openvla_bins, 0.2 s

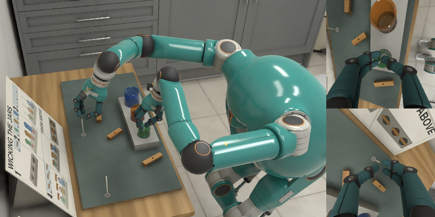R -277 19 1432, -43 72 54, -80 -58 13, 7, tips 0 -12 145, 12 12 146, -12 11 147. L -66 54 1437, -36 65 67, 91 6 42, 3, tips 0 11 145, 12 -9 146, -12 -10 147. Camera 1040, 4 -77 -64

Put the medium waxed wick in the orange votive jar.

128 128 128 128 128 128 15 128 128 128 128 128 128 128 128 128 128 127 127 128 128 128 25 128 130 128 128 127 128 128 127 128
